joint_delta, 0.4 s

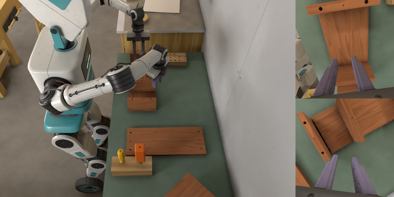R joints 117 6 -120 82 -52 61 97, 473 36 179, -1 18 -98, 59 79 14, 34. L joints 93 75 -91 121 -76 78 134, 375 254 158, 1 -31 -95, 100 0 1, 34. Torso joints 369. Base. Camera 420 -864 1180, 0 62 -78, 100 -1 -1

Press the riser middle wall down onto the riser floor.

R485445488427580432737500 L479375499559470397669500
